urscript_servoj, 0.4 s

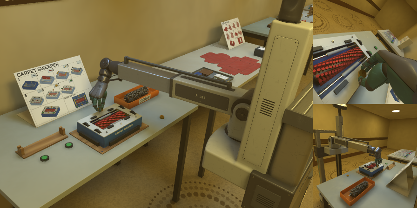R joints -3 86 303 36 -96 -104, 781 141 101, 0 0 -100, -30 95 0, 21, tips 15 29 122, 24 65 123, 6 66 123, -8 29 65, -17 31 57. Torso joints 710. Base. Camera -285 1101 912, 52 -71 -48, -78 -62 8
servoj([-0.0500, 1.5042, 0.303, 0.6258, -1.6749, -1.8174])
rq_move(198)
set_thumb([0.015, 0.029, 0.122])
set_index([0.024, 0.065, 0.123])
set_middle([0.006, 0.066, 0.123])
set_ring([-0.008, 0.029, 0.065])
set_little([-0.017, 0.031, 0.057])
set_torso([0.710])
set_base([0.000, 0.000, 0.0000])

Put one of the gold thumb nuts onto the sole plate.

servoj([-0.0524, 1.4983, 0.304, 0.6255, -1.6687, -1.8181])
rq_move(237)
set_thumb([0.016, 0.038, 0.119])
set_index([0.023, 0.061, 0.122])
set_middle([0.006, 0.062, 0.122])
set_ring([-0.008, 0.029, 0.063])
set_little([-0.016, 0.031, 0.058])
set_base([0.000, 0.000, 0.0003])
